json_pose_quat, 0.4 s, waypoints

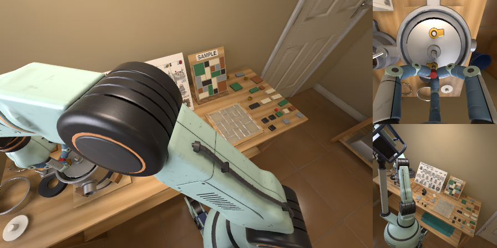R 348 478 185, 0 0 -100, -86 50 0, 11, tips 0 -17 132, 11 6 132, -10 6 132. Base. Camera 42 180 637, 50 -23 -83, -42 -91 0
{"arm": {"position": [0.348, 0.478, 0.185], "rotation": [0.001, -0.498, 0.867, 0.001], "gripper": 0.011, "thumb": [0.000, -0.017, 0.132], "index": [0.011, 0.006, 0.132], "middle": [-0.010, 0.006, 0.132]}, "base": [0.000, 0.000, 0.000]}

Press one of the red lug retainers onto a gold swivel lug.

{"arm": {"position": [0.347, 0.480, 0.176], "gripper": 0.000, "thumb": [0.000, -0.014, 0.130], "index": [0.007, 0.003, 0.130], "middle": [-0.006, 0.004, 0.129]}}
